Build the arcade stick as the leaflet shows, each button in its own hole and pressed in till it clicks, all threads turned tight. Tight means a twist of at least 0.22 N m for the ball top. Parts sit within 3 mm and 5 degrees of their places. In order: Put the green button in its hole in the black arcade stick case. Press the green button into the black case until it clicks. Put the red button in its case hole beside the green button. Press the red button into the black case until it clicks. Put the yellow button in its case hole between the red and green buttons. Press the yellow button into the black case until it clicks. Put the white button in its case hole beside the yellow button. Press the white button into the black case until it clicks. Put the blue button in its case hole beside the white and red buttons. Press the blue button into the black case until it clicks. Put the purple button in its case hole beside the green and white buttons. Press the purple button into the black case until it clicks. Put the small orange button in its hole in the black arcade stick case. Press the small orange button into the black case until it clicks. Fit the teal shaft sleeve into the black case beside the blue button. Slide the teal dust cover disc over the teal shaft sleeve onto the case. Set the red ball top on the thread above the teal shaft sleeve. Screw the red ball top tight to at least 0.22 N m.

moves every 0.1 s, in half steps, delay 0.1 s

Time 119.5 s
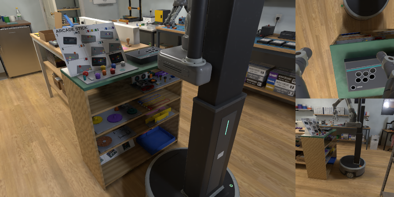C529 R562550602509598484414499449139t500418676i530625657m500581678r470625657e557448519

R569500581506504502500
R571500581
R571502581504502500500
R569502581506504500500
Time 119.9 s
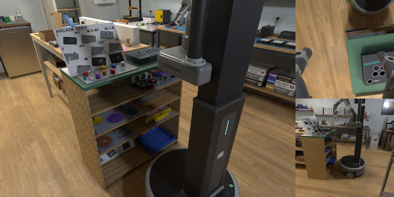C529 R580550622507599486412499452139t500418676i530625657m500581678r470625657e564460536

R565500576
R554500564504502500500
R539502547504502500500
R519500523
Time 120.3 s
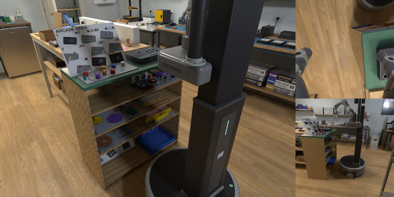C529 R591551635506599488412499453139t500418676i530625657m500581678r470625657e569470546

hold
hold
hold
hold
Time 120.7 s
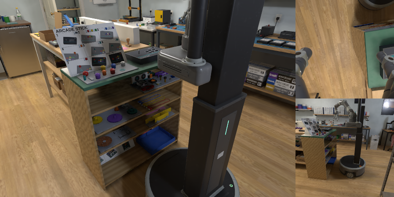C529 R593551637506599489411500454139t500418676i530625657m500581678r470625657e571472548

hold
R502500498500518500500
R502500496502538500500
R504500496502548500500
R504498494502552500500
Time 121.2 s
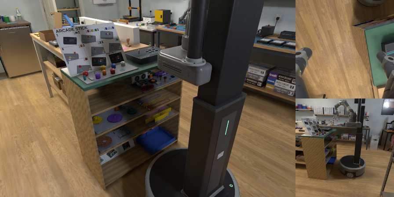C529 R593551637504599489406500467139t500418676i530625657m500581678r470625657e571472548

R504500494502556500500
R504500494502560500500
R506500494502564500500
R504500492502566500500
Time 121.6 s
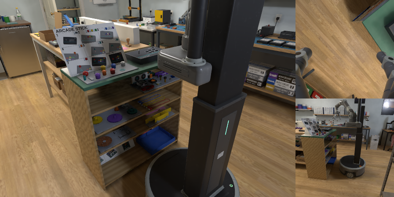C529 R594551636499599490401500510139t500418676i530625657m500581678r470625657e570472548

R504500492502568500500
R504498492502570500500
R504498492502570498500
R504498492502570498500
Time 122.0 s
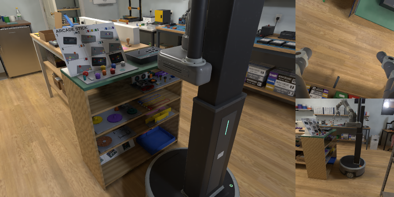C529 R595551634495600493419500559139t500418676i530625657m500581678r470625657e570469546

R504500492502568498500
R504500492500566498500
R504500492500564498500
R504500494502562498500
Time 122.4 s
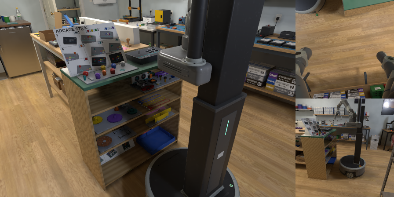C529 R596550633493600497461500592139t500418676i530625657m500581678r470625657e567466543

R504498494500558498500
R504498494500554498500
R502500494500548498500
R502500496500540498500
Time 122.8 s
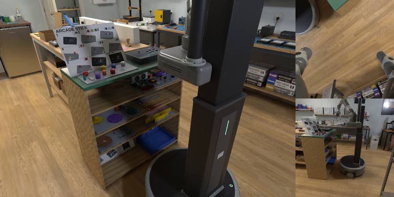C529 R597550632494600500506500600139t500418676i530625657m500581678r470625657e563464542

R500500496500522500500
R500500498500506500500
hold
hold
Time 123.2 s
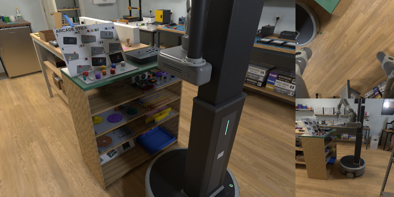C529 R597551631495600501525500597139t500418676i530625657m500581678r470625657e562464541

R500500500500500500500 B498500500
B491500500
B481500500
B472500500
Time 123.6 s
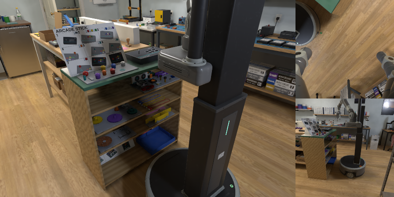C529 R598551630495600501525500597139t500418676i530625657m500581678r470625657e563464540

B463500500
B455500500
B447500500
B442500500
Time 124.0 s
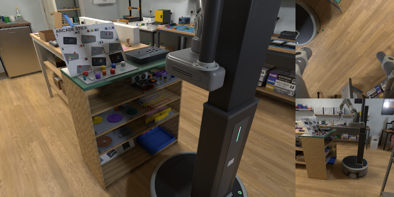C529 R607551617495600501525500597139t500418676i530625657m500581678r470625657e572464527

B438500500
B434500500
B433500500
B433500500
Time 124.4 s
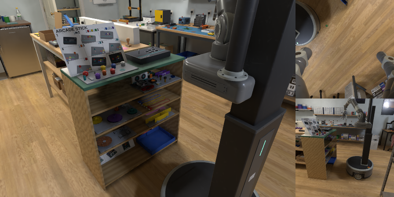C529 R623551595495600501525500597139t500418676i530625657m500581678r470625657e588464505

B434500500
R498500502 B436500500
B441500501
B447500501
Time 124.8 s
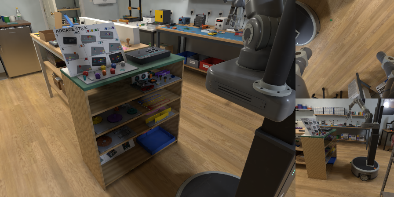C529 R642550568495600501525500597139t500418676i530625657m500581678r470625657e608464476

B454500500
B462500500
B471500500
B480500500
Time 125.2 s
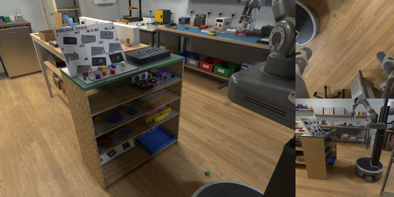C529 R652550554495600501525500597139t500418676i530625657m500581678r470625657e617464464

B490500500
hold
hold
hold
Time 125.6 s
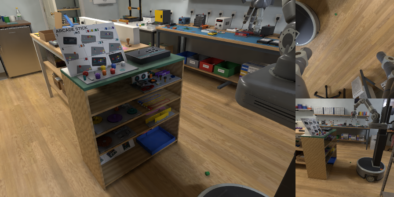C529 R655550550495600501525500597139t500418676i530625657m500581678r470625657e620464460

hold
hold
hold
hold
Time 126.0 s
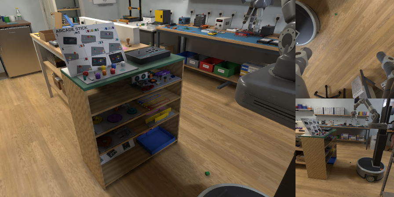C529 R655550550495600501525500597139t500418676i530625657m500581678r470625657e620464460

R500504500
R500510500e500510500
R500516500e500518500
R500522500e500524498
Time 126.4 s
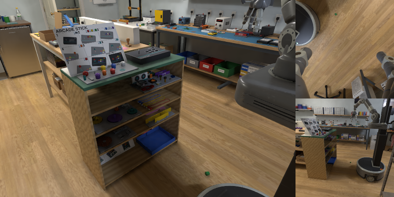C529 R655552550495600501525500597139t500418676i530625657m500581678r470625657e620465460

R500528500e500530500
R500534498e500536500
R500540500e500540500
R500546500e500542500
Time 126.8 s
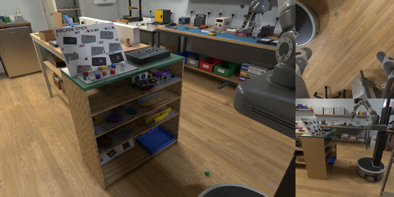C529 R655558550495600501525500597139t500418676i530625657m500581678r470625657e620471460

R500550500e500542502
R500548500e500540502
R500540500e500538500
R498536498e500538498
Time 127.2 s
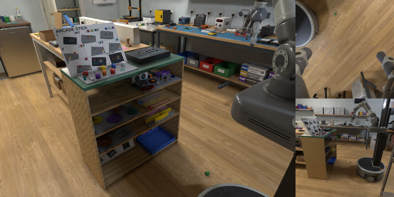C529 R655570550495600501525500597139t500418676i530625657m500581678r470625657e620483460

R500540498e500540500
R500540500e500540500
R500540500e500540500
R500540500e500542500
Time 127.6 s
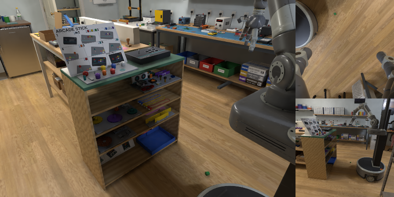C529 R655577550495600501525500597139t500418676i530625657m500581678r470625657e620489460

R500538500e500542500
R500540500e500540500
R500540500e500538500
R498538500e500538500
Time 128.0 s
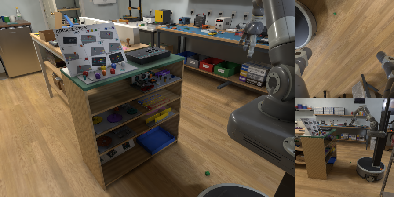C529 R655586550495600501525500597139t500418676i530625657m500581678r470625657e620498460

R500538500e500540500
R500538500e500540500
R500538500e500540500
R500542500e500540500
